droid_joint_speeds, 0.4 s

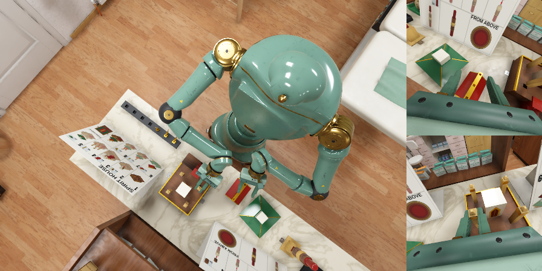R joints 79 15 -106 104 50 -102 -45, 513 -19 1012, 79 -1 -61, 0 -100 1, 15. L joints 36 33 -71 133 51 -145 -36, 394 165 1003, 70 25 -67, 34 -94 0, 58. Torso joints 426. Base. Camera 449 -44 2166, -12 -10 -99, -61 79 0

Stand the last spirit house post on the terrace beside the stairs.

[-0.02, 0.02, -0.01, -0.01, -0.01, 0.05, -0.02, 1.00, 0.00, 0.00, 0.00, 0.00, 0.00, 0.00, 0.00, 0.48, 0.000, 0.000, 0.000, 0.000]
